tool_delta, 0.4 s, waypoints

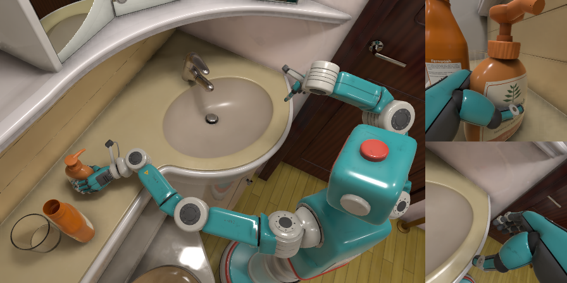R 272 571 491, -30 95 4, 55 14 82, 48, tips 9 2 82, 14 60 83, 2 60 83, -8 61 80, -18 60 71. L -285 722 283, -85 48 21, 37 28 89, 35, tips 20 -7 81, 13 -52 83, 2 -51 83, -9 -49 80, -18 -47 72. Camera 1630, 8 87 49, 100 -10 0

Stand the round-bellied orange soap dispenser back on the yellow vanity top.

R501500500500500500501t500500500i500500500m501500500r500500500l500500500 L499502502500500500496t501502500i500498500m500498500r500498500l500498500
